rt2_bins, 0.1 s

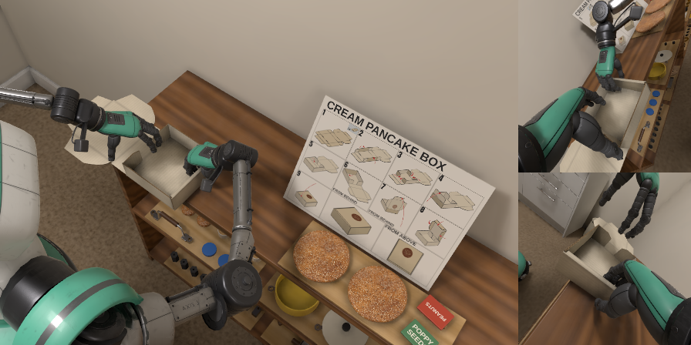R 538 26 788, -1 11 -99, -5 99 11, 25, tips 16 27 125, 21 67 126, 4 67 125, -12 67 121, -27 70 109. L 455 158 879, 4 -3 -100, -80 60 -5, 96, tips 15 12 123, 19 -93 127, 4 -107 125, -13 -107 121, -28 -104 102. Base. Camera 13 -578 1948, 45 35 -82, 61 -79 0

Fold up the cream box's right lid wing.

0 128 128 137 128 128 128 187 128 128 128 128 128 128 128 128 128 128 128 128 128 128 128 132 138 130 129 129 140 0 128 128 128 128 128 128 128 128 128 128 128 128 128 128 128 128 128 128
